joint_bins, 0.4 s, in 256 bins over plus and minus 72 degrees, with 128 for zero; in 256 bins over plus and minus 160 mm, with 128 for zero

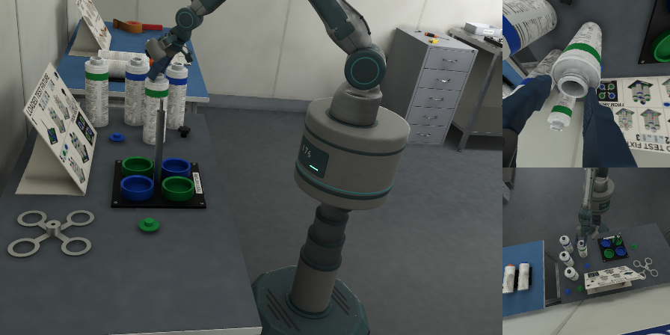R joints 42 40 96 0 15 1, 551 -470 1022, 35 -32 -88, 68 74 0, 56. Torso joints 278. Base. Camera 1094 1070 1584, -48 -73 -48, -87 48 15

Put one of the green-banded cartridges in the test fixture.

128 128 128 128 128 127 99 128 128 128 128
